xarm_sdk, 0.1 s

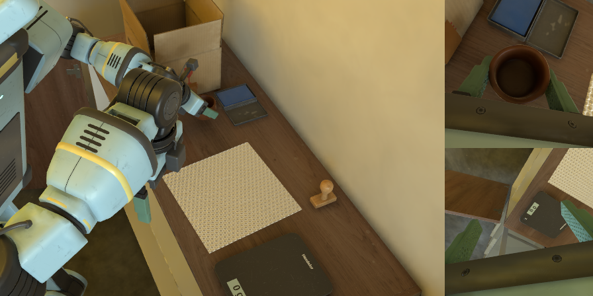R 427 65 1143, 0 0 -100, 0 100 0, 110. L 312 579 851, 33 57 -75, 86 -51 -1, 68. Camera 699 -421 1840, -21 64 -73, 94 34 2
right.set_servo_cartesian([427.4, 64.6, 1143.2, 179.9, -0.2, 180.0])
right.set_gripper_position(850)
left.set_servo_cartesian([311.7, 578.9, 851.2, -179.5, -41.5, 59.3])
left.set_gripper_position(522)

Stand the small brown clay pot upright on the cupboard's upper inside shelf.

right.set_servo_cartesian([427.3, 64.1, 1143.5, 179.9, -0.2, 180.0])
left.set_servo_cartesian([313.8, 542.3, 852.1, -179.5, -41.4, 56.7])
left.set_gripper_position(422)
